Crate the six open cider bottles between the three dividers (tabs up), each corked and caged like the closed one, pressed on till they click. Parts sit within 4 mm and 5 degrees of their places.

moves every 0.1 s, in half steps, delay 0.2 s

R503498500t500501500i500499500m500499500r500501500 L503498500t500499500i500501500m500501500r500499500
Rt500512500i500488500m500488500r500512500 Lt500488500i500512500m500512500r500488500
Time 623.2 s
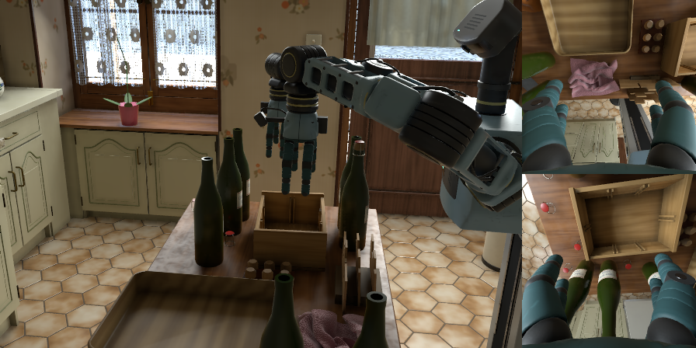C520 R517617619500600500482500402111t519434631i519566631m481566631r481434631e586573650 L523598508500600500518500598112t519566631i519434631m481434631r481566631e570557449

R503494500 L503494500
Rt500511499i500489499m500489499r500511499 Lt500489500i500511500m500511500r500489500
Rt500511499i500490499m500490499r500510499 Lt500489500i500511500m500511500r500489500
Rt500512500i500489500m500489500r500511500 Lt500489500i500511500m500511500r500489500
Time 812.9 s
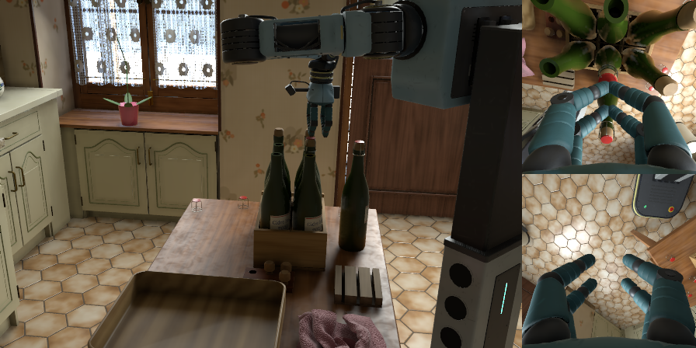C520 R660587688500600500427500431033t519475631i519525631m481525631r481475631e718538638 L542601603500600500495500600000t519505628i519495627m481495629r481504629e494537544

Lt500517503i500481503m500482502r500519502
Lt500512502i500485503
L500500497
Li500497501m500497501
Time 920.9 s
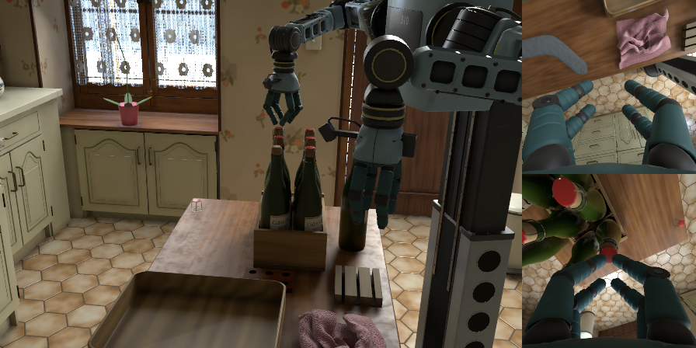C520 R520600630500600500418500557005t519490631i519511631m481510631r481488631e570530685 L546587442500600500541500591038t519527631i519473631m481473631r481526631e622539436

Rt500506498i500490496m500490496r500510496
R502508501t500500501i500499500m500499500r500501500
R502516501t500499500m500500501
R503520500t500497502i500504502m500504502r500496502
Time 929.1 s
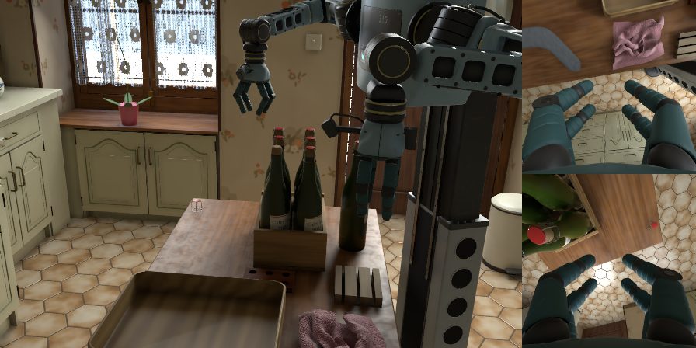C520 R500597647500600500412500548033t518475631i519525631m481525631r481476631e559527695 L549587449500600500531500595038t519527631i519473631m481473631r481526631e625539451

hold
R500506503e500506500 L500504503e500506500
R502520501e500520500 L502518501e500520500
R504538501e500536500 L504538501e500538500
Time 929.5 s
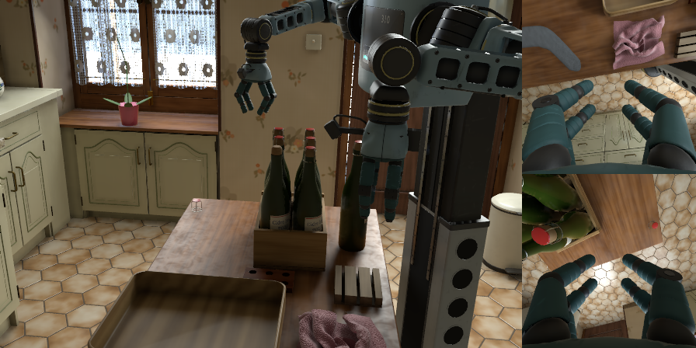C520 R500596647500600500412500548033t518475631i519525631m481525631r481476631e559527695 L549587448500600500531500595038t519527631i519473631m481473631r481526631e625539451

R503552500e500550500 L503554500e502550501
R502558501e498550499 L503560500e502550501
R500556500e498550499 L502556501e500548500
R502554501e500550500 L502552501e500550500
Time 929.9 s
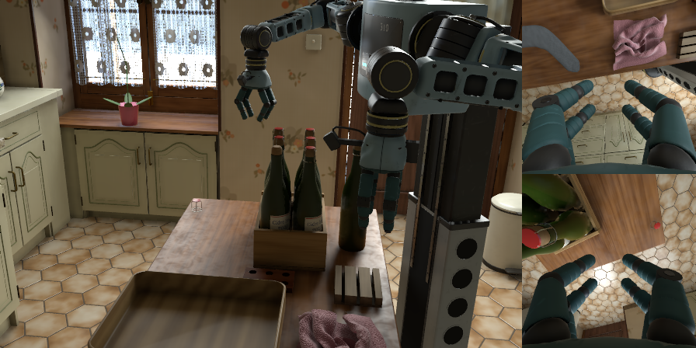C520 R501602647500600500412500548033t518475631i519525631m481525631r481476631e559532695 L549593448500600500531500595038t519527631i519473631m481473631r481526631e625545451

R502546501e502552501 L502546501e500552500
R503534500e504548501 L502534501e498550499
hold
hold
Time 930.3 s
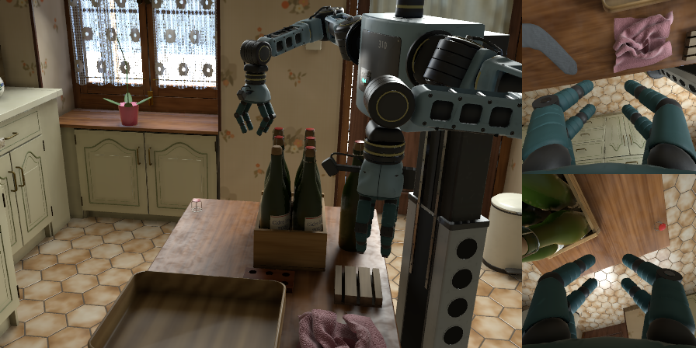C520 R500612647500600500412500548033t518475631i519525631m481525631r481476631e558541695 L549603448500600500531500595038t519527631i519473631m481473631r481526631e625554451

R502500501
hold
hold
R502500501
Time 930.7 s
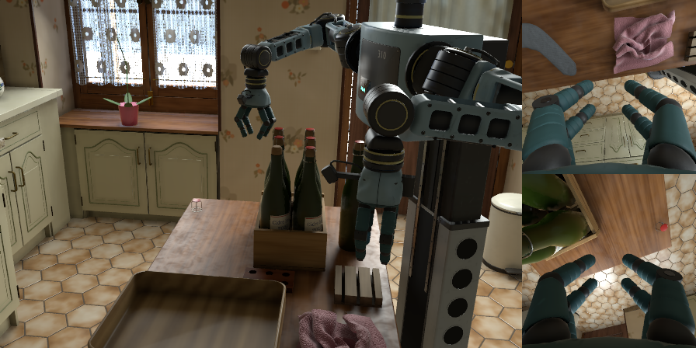C520 R501615647500600500412500548033t518475631i519525631m481525631r481476631e559545695 L549605448500600500531500595038t519527631i519473631m481473631r481526631e625558451

R498504503m500499500 L502494501
R487518508 L503474500
R472536515500502500500 L503450500
R455556525 L503428500
R442570530500502500500 L502420501
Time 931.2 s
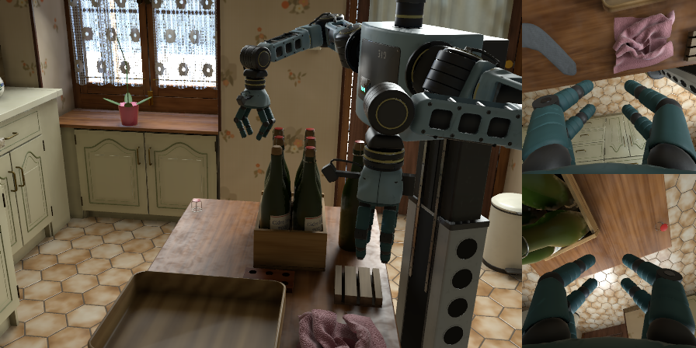C520 R500616647500600500412500548033t518475631i519525631m481524631r481476631e558545694 L549604448500600500531500595038t519527631i519473631m481473631r481526631e625557450

R434580534500504500500 L502428501500498500500
R430586536 L504446501
R430588536500504503500 L504470501
R430586536
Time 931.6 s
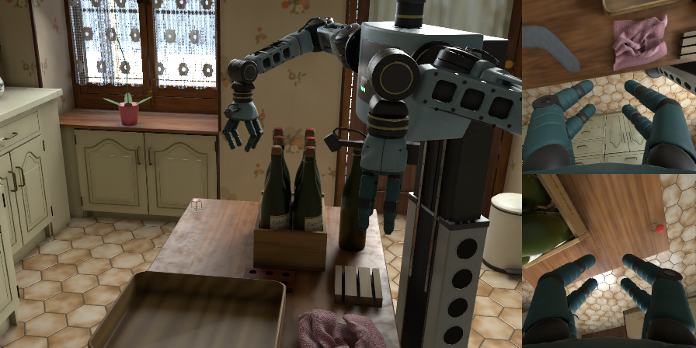C520 R488629653501600500413501550033t518475631i519525631m481524631r481476631e547550692 L549589448499600500531500595038t519527631i519473631m481473631r481526631e623556449

R430586536500504503500 L503496500
R429586538
R427588537500504503500e434544458
R430586536 Le496506499
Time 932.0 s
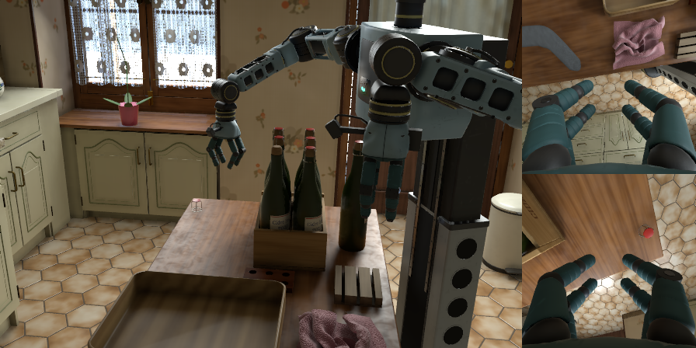C520 R477643658501600499414501551033t518475631i519525631m481524631r481476631e539556689 L549587448500600500530500595038t519527631i519473631m481473631r481526631e622556449

R432580533502502504500
R442572530502502504500
R454556523
R467540518502502501500
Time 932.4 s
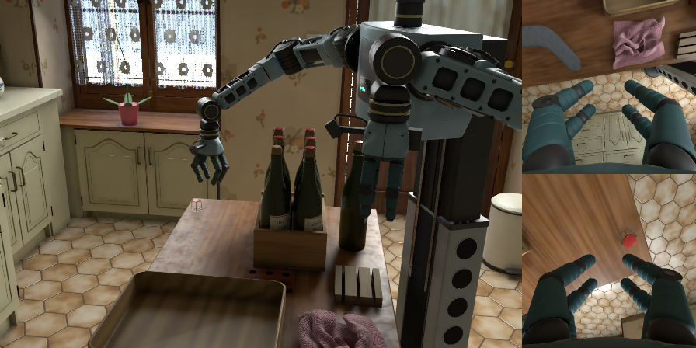C520 R464659665501600499415501553033t518476631i519525631m481524631r481476631e527564681 L549587448500600500530500595038t519527631i519473631m481473631r481526631e622556449

R481520509
R492508504
hold
hold
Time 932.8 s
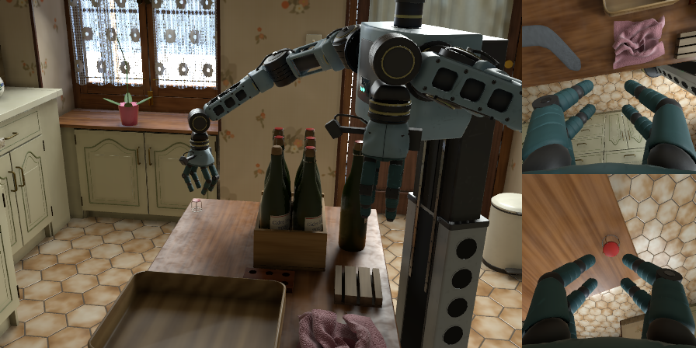C520 R457667668501600500416501554033t518476631i519525631m481524631r481476631e521571673 L549587448500600500530500595038t519527631i519473631m481473631r481526631e622557449

hold
hold
hold
R500498500
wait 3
R502514501
R502528501
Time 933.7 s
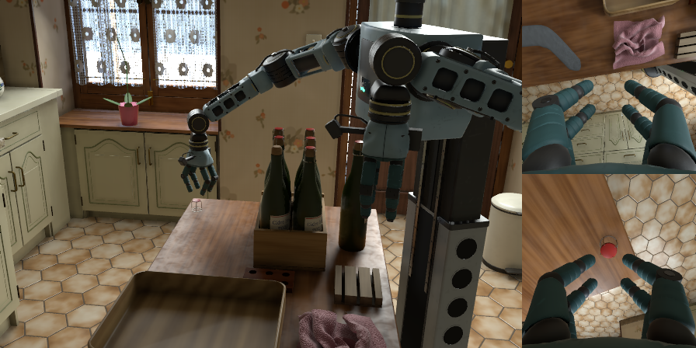C520 R456667668500600500416500554033t518476631i519525631m481524631r481476631e521571673 L549587448500600500530500595038t519527631i519473631m481473631r481526631e622557449

R502536501
R502532501
R503524500
R503518500
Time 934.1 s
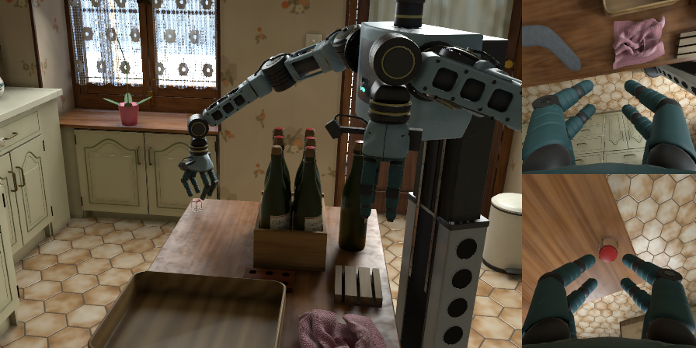C520 R456672668501600500416501554033t518476631i519525631m481524631r481476631e520574670 L549587448500600500530500595038t519527631i519473631m481473631r481526631e622557449

hold
hold
hold
Rt500506500i500495500m500495500r500506500
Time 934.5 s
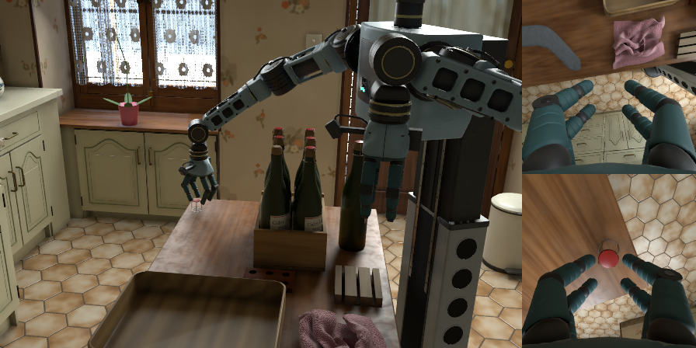C520 R456675668500600500416500554033t518476631i519525631m481524631r481476631e519576668 L549587448500600500530500595038t519527631i519473631m481473631r481526631e622557449

hold
Rt500506500i500495500m500495500r500506500
Rt500502500i500498500r500503500
Rt500504498i500493498m500495498r500505498
Rt500505498i500491497m500495498r500505498
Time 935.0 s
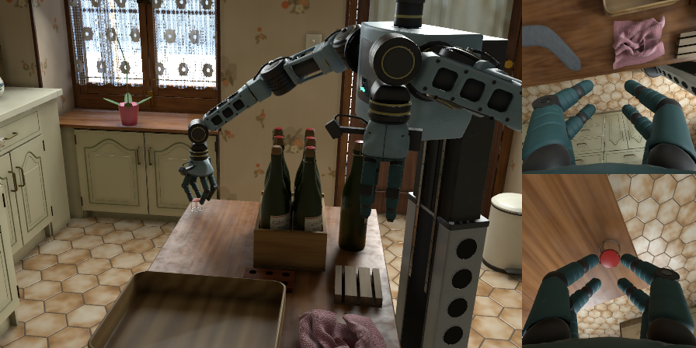C520 R456675668500600500416500554026t518480632i519523632m481519631r481482631e519576668 L549587448500600500530500595038t519527631i519473631m481473631r481526631e622557449

Rt500506498i500490497m500494498r500506498
hold
hold
R502476501
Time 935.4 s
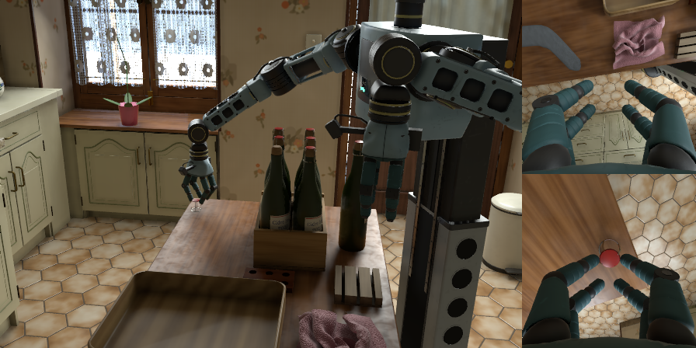C520 R456675668500600500416500554025t518480631i519522631m481513629r481487629e519576668 L549587448500600500530500595038t519527631i519473631m481473631r481526631e622557449

R504448498499498502500
R509416491499496502500
R517398480500494500500e530436554
R526388467500492500500e536434553
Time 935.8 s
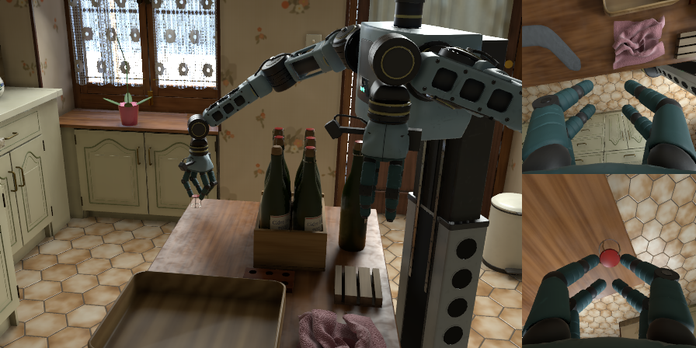C520 R457670668500600500416500554025t518480631i519522631m481512629r481488629e520574670 L549587448500600500530500595038t519527631i519473631m481473631r481526631e622557449

R537388455500490500500e540442548
R546392442498490499500e541452542
R553398432500490497500e536458533
R556408425500490497500
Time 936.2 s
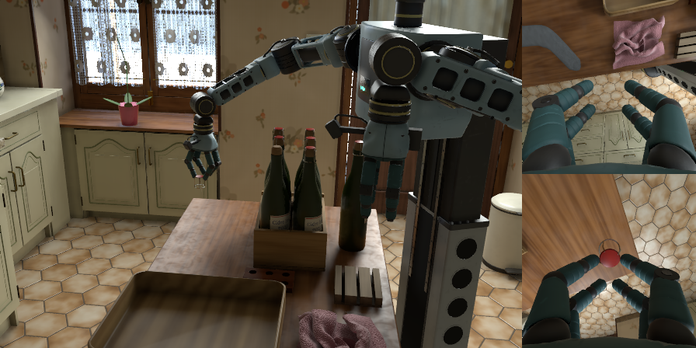C520 R461650662499600500413499549025t518480631i519522631m481512629r481488629e527563680 L549587448500600500530500595038t519527631i519473631m481473631r481526631e622556449

R560414420500490497500
R562420417498490499500
R565422416498490499500
R566424414500490497500
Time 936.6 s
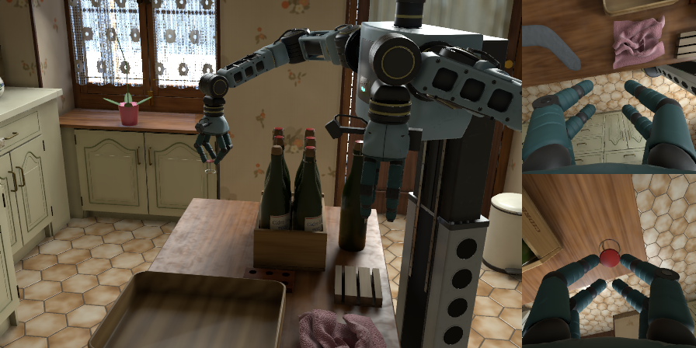C520 R471634648499600500410499544025t518480631i519522631m481512629r481489629e533556686 L549587448500600500530500595038t519527631i519473631m481473631r481526631e622556449

R564424413500490497500
R564424413500490497500
R566424414500490497500
R566424414498492499500
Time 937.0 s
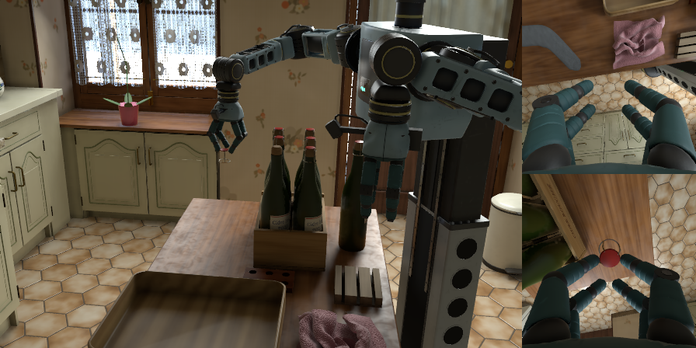C520 R482620633499600500408499538025t518480631i519522631m481512629r481489629e535553687 L549587448500600500530500595038t519527631i519473631m481473631r481526631e622556449

R566424412498492499500
R564424413500490497500
R564424413500490497500
R564426413500490497500e435484454
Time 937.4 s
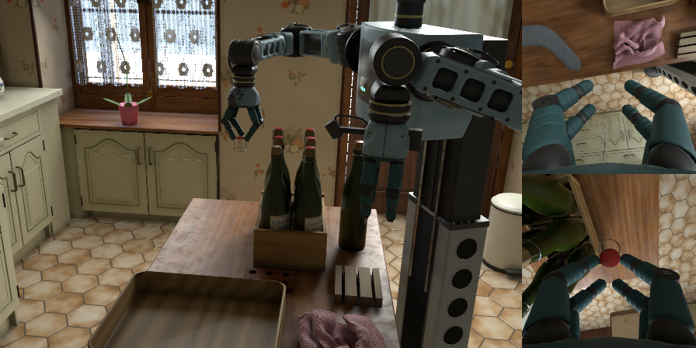C520 R494606617499600500406499533025t518480631i519522631m481512629r481489629e532552685 L549587448500600500530500595038t519527631i519473631m481473631r481526631e622556449

R566426414498490499500
R566434414500490497500
R564444418500490497500
R556470429500492497500
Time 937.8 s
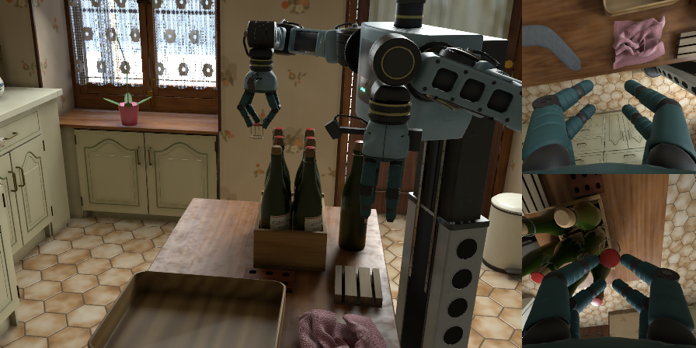C520 R505593602499600500404499527025t518480631i519522631m481512629r481489629e521550678 L549587448500600500530500595038t519527631i519473631m481473631r481526631e622557449

R544496445498494499500
R530522465498496499500
R518536481498496499500
R507530493
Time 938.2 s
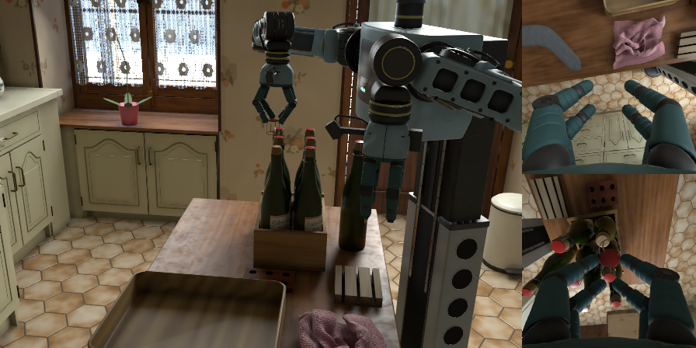C520 R514589590499600501403499523025t518481631i519522631m481512629r481489629e510548665 L549587448500600500530500595038t519527631i519473631m481473631r481526631e622557449

hold
hold
hold
R505512503
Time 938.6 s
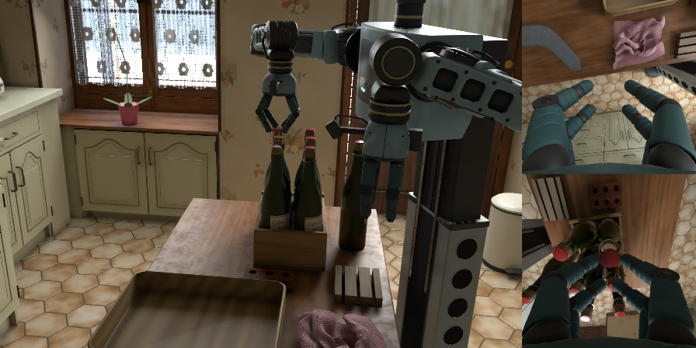C520 R515593588500600500402500521025t518481631i519522631m481512629r481489629e509550663 L549587448500600500530500595038t519527631i519473631m481473631r481526631e622557449

R507526507
R505538506
R504540505
R502534504
R502526504
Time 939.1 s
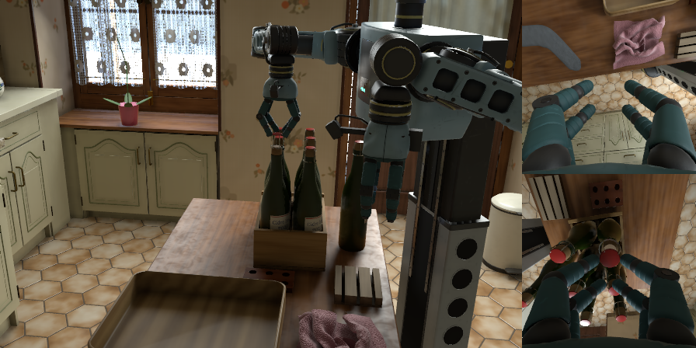C520 R516597588500600500402500521025t518481631i519522631m481512629r481489629e509552664 L549587448500600500530500595038t519527631i519473631m481473631r481526631e622557449

R502518501500500500500
R502514501t500504499i500493498
Rt500501500i500498500
Rt500499500i500501500m500501500r500499500
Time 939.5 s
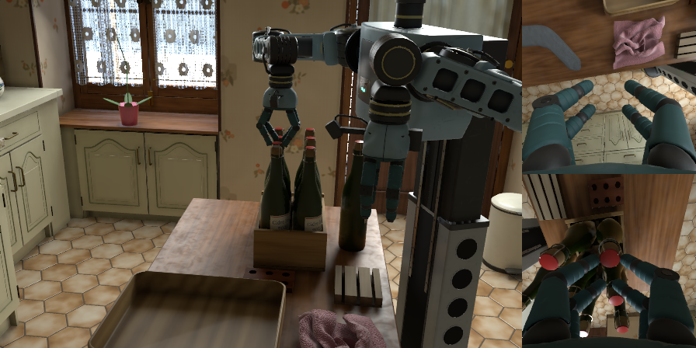C520 R516603589500600500402500521025t518481631i519522631m481512629r481489629e510554664 L549587448500600500530500595038t519527631i519473631m481473631r481526631e622557449

Rt500497500i500503500m500504500r500496500
Rt500496499i500504499m500505500r500495500
Rt500496500
Rt500498500i500500499m500506501r500493501
